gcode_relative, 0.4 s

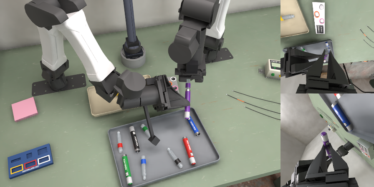R 328 90 98, -7 98 -17, -50 -18 -85, 14. L 260 120 141, 16 1 -99, 34 94 6, 14. Camera 731 -139 714, -61 14 -78, 24 97 -1

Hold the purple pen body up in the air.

T1 G91 G1 X0.2 Y-0.4 Z0.2 A0.0 B0.0 C0.0 S4.4
T2 G91 G1 X0.1 Y-1.4 Z0.1 A5.9 B-1.6 C-3.2 S50.5
